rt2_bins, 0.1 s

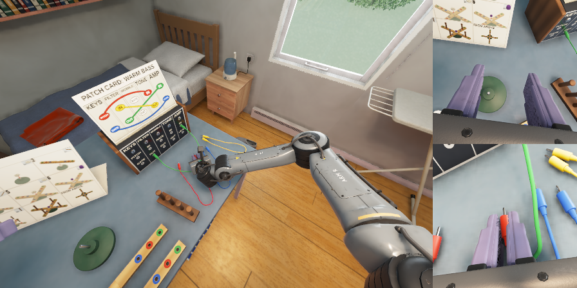R 628 -139 18, 82 -5 -56, -6 -100 0, 11. L 459 328 356, 64 -8 -77, -12 -99 1, 50. Base. Camera 224 -36 688, 52 -29 -81, -49 -87 0

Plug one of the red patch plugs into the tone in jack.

0 128 128 128 128 128 128 255 128 128 128 128 128 128 119 128 128 128
